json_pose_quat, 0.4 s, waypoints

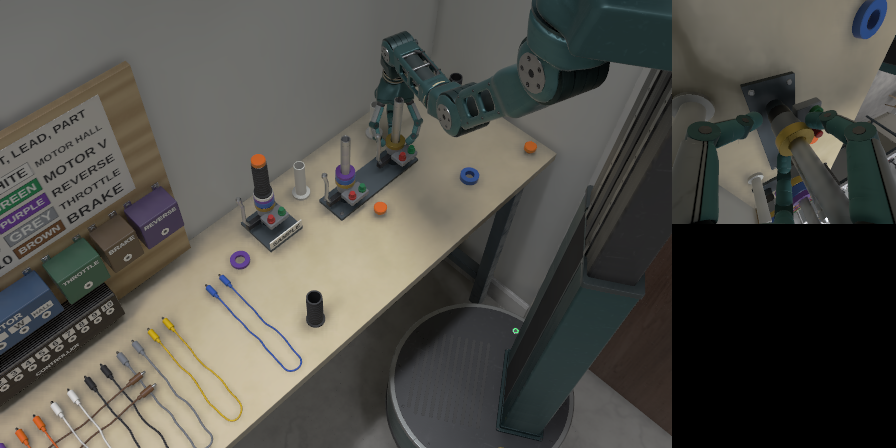R 357 -308 79, -15 45 -88, -30 83 47, 58, tips 0 -38 152, 32 19 152, -32 19 152. Base. Camera 210 829 1338, 15 -55 -82, -97 -24 -1
{"arm": {"position": [0.357, -0.308, 0.079], "rotation": [0.037, 0.164, -0.956, -0.242], "gripper": 0.058, "thumb": [0.000, -0.038, 0.152], "index": [0.032, 0.019, 0.152], "middle": [-0.032, 0.019, 0.152]}, "base": [0.000, 0.000, 0.000]}

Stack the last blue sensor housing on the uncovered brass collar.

{"arm": {"position": [0.358, -0.309, 0.081], "rotation": [0.036, 0.164, -0.956, -0.241], "gripper": 0.066, "thumb": [0.000, -0.041, 0.152], "index": [0.036, 0.021, 0.152], "middle": [-0.036, 0.021, 0.152]}}
